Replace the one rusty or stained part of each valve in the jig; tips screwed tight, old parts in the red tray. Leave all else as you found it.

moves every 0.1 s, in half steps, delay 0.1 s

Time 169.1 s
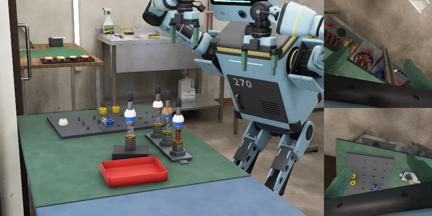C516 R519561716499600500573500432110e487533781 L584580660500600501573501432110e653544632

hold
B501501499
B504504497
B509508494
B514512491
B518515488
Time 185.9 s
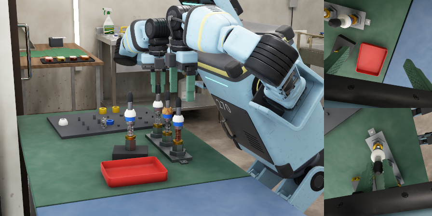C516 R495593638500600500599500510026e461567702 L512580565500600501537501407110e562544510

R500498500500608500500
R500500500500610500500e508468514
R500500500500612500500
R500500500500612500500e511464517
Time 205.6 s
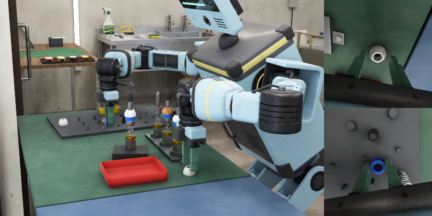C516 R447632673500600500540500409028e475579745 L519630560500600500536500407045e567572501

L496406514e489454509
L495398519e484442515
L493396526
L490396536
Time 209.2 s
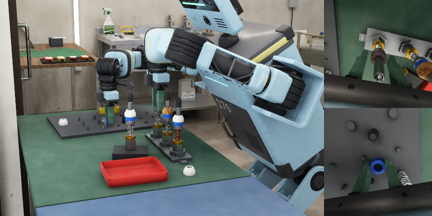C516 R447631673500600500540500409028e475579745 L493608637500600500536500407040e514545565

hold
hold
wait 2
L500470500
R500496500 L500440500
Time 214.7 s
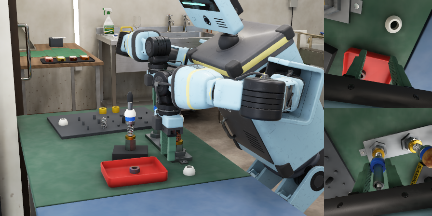C516 R495608638500600499536499407028e463561709 L506624559499600500536500407045e557566505

L570508501
L547506501
L524502501
hold
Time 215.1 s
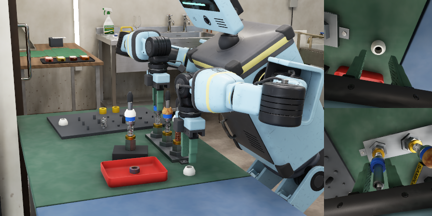C516 R495608638500600499536499407028e463561709 L519626560500600500536500407045e567568501

hold
hold
R500502500503500500513 L498516501e497500500
R500498500 L498532501e497508500
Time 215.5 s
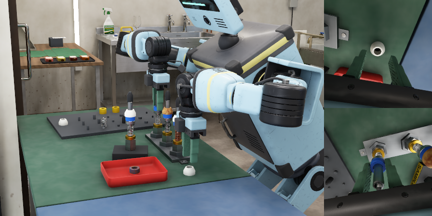C516 R495608638500600500536500407029e463561709 L519626560500600500536500407045e568568501

R499476498500500500500 L500538500e497512500
R500450500 L500538500
R500420500 L498526501
R498410501500500500491e515448503 L501520502
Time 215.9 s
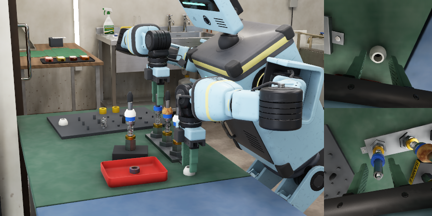C516 R495601638500600500536500407041e464558708 L519634560500600500536500407045e567570501

R487420516 L500510500
R472442535 L500504500500500500460
R452476556 L498500501500500500460
R441508570e517514589 L498500501500500500460
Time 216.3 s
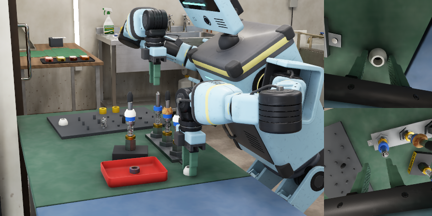C516 R490585643500600500536500407032e467550713 L519636560500600500536500407034e567572501

R441536570e521520591
R445554566500500500500e518540580
R449568561e517550573
R450572560
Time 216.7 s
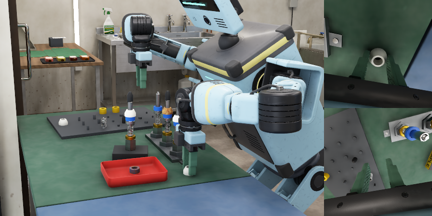C516 R478594658500600500536500407032e470557731 L519636560500600500536500407033e567572501

R452572558
R453570557
R454568554
R457564549
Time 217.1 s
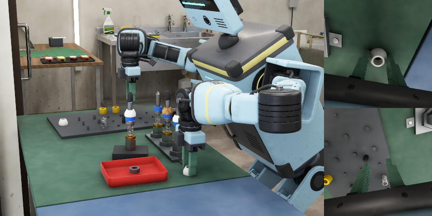C516 R467610671500600500536500407032e475567745 L519636560500600500536500407033e567572501

R470552536
R482536522
R492518509
R497506502
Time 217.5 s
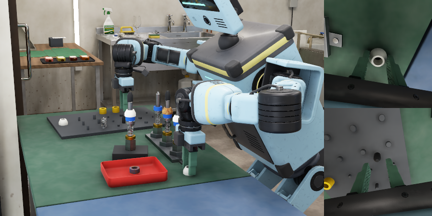C516 R461620677500600500536500407032e480574752 L519636560500600500536500407033e567572501

hold
hold
R500518500 L500472500
R500536500 L500442500
R501546502e501508502 L500418503
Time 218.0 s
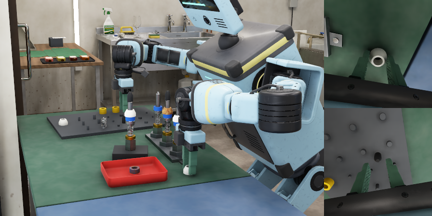C516 R461621677500600500536500407032e480574752 L519634560500600500536500407033e567571501

R501546502 L499402508e497448510
R500536500 L497394515
R500524500 L493394523
R500512500 L488398533
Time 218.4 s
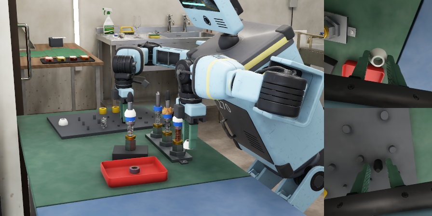C516 R461631678500600500536500407032e480577753 L518613562500600500536500407033e567561503

R500504500500500500468 L484402544
L481410553e454438542
L478418563
L472434578
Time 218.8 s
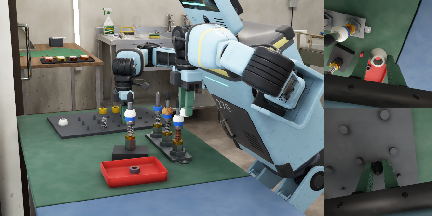C516 R461632677500600500536500407017e480577753 L515591571500600500536500407033e558549510

L467456590500500500500
L463478598
L464494603e432466579
L464500603e436472584
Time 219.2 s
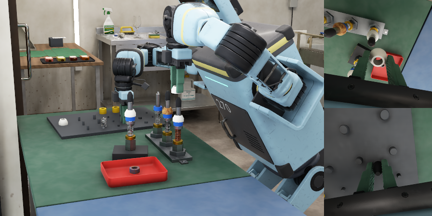C516 R461632677500600500536500407017e480577753 L508581590500600500536500407033e544538524

L464502603e440480586
L462502604e444484590
L462502604e449488594
L463504601e455494594
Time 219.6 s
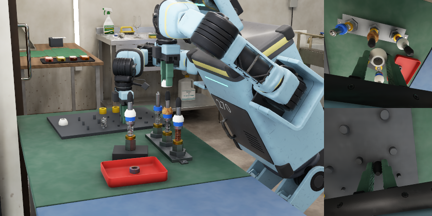C516 R461632677500600500536500407017e480577753 L500581613500600500536500407033e530533543

L466506596e462500591
L472506578e473504575
L479506555e483504552
L490504526502500499500e493502526
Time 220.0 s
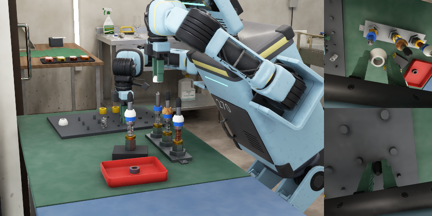C516 R461632678500600500536500407017e480577753 L492582633500600499536500407033e522533563

R500500500
L499500498
hold
L500502500
